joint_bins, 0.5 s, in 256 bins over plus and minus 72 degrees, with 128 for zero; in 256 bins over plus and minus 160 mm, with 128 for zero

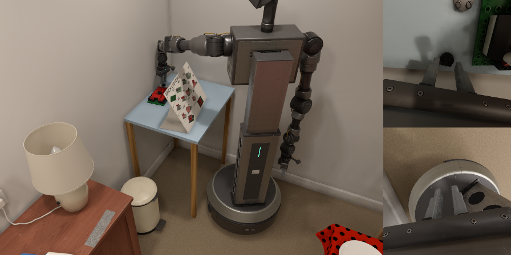R joints -3 7 -122 24 -2 -15 58, -71 -235 451, -16 0 -99, -89 43 14, 20. L joints 69 42 -101 36 -61 9 140, 555 571 836, 2 3 -100, -79 62 0, 31. Torso joints 848. Base. Camera -1472 482 2042, 77 -5 -63, -6 -100 0

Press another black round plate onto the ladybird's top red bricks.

128 128 128 128 128 128 128 45 126 124 126 119 130 133 125 31 128 128 128 128
